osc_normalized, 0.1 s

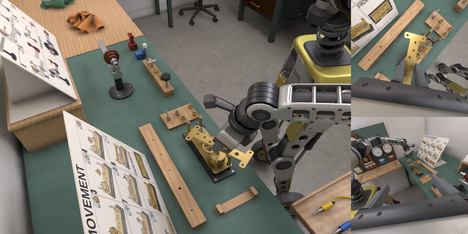R 411 -125 1196, -6 93 -35, 100 7 1, 110. L 413 389 969, 32 -25 -91, -61 -79 0, 24. Base. Camera 505 815 1536, 2 -68 -73, -100 4 -6

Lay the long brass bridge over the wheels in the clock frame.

[0.000, 0.000, 0.000, 0.000, 0.000, 0.000, -1.00, 0.019, -0.046, 0.002, -0.001, 0.002, -0.115, 1.00, 0.000, 0.000, 0.000]
